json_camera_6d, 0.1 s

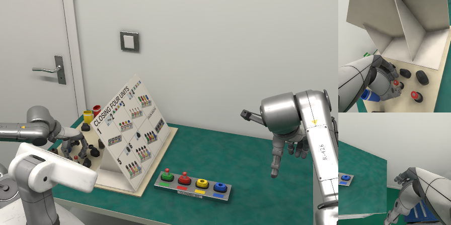R 306 131 1050, 0 87 50, 68 -37 64, 104, tips 9 -10 133, 25 112 135, 7 113 135, -11 113 131. L -362 171 1520, 0 86 50, -78 32 -54, 29, tips 15 -28 134, 25 -73 135, 7 -73 135, -11 -44 71. Base. Camera 959, 0 -86 -50
{"right": {"position": [0.306, 0.131, 1.050], "rotation": [-0.735, -0.340, 0.587, 0.679, -0.367, 0.636], "gripper": 0.104, "thumb": [0.009, -0.010, 0.133], "index": [0.025, 0.112, 0.135], "middle": [0.007, 0.113, 0.135], "ring": [-0.011, 0.113, 0.131]}, "left": {"position": [-0.362, 0.171, 1.520], "rotation": [0.630, 0.391, -0.671, -0.777, 0.318, -0.544], "gripper": 0.029, "thumb": [0.015, -0.028, 0.134], "index": [0.025, -0.073, 0.135], "middle": [0.007, -0.073, 0.135], "ring": [-0.011, -0.044, 0.071]}, "base": [0.000, 0.000, 0.000]}

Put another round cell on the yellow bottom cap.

{"right": {"position": [0.306, 0.131, 1.050], "rotation": [-0.735, -0.340, 0.587, 0.679, -0.367, 0.636], "gripper": 0.104, "thumb": [0.009, -0.010, 0.133], "index": [0.025, 0.112, 0.135], "middle": [0.007, 0.113, 0.135], "ring": [-0.011, 0.113, 0.131]}, "left": {"position": [-0.361, 0.171, 1.520], "rotation": [0.630, 0.391, -0.671, -0.777, 0.319, -0.543], "gripper": 0.027, "thumb": [0.015, -0.029, 0.134], "index": [0.025, -0.072, 0.135], "middle": [0.007, -0.071, 0.135], "ring": [-0.011, -0.044, 0.071]}, "base": [0.000, 0.000, 0.000]}
